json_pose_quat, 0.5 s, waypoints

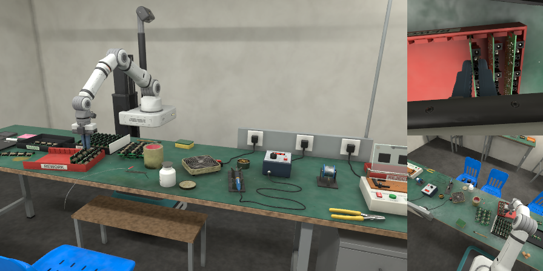R 37 -650 68, 0 -1 -100, 98 21 0, 8. Base. Camera 1066 -1792 569, -31 90 -30, 95 33 0
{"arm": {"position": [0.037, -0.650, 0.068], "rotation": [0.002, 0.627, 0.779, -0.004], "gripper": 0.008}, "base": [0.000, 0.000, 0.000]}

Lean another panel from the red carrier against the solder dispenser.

{"arm": {"position": [0.064, -0.631, 0.162], "rotation": [0.004, 0.640, 0.769, -0.003], "gripper": 0.000}}
